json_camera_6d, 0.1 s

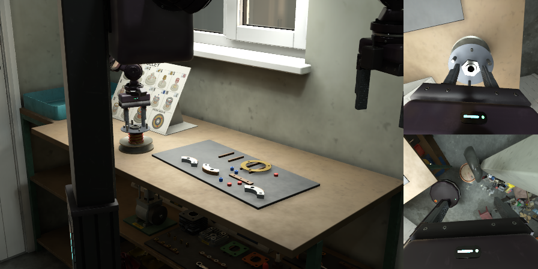R 315 -41 890, 0 95 31, 33 30 -90, 110. L -252 -39 1940, 0 95 31, -92 12 -37, 52. Base. Camera 1466, 0 -95 -31
{"right": {"position": [0.315, -0.041, 0.890], "rotation": [0.944, -0.098, 0.314, 0.329, 0.295, -0.897], "gripper": 0.110}, "left": {"position": [-0.252, -0.039, 1.940], "rotation": [0.393, 0.289, -0.873, -0.920, 0.121, -0.374], "gripper": 0.052}, "base": [0.000, 0.000, 0.000]}

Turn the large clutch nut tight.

{"right": {"position": [0.315, -0.041, 0.890], "rotation": [0.945, -0.099, 0.313, 0.328, 0.296, -0.897], "gripper": 0.110}, "left": {"position": [-0.252, -0.039, 1.939], "rotation": [0.773, 0.201, -0.602, -0.635, 0.239, -0.735], "gripper": 0.052}, "base": [0.000, 0.000, 0.000]}
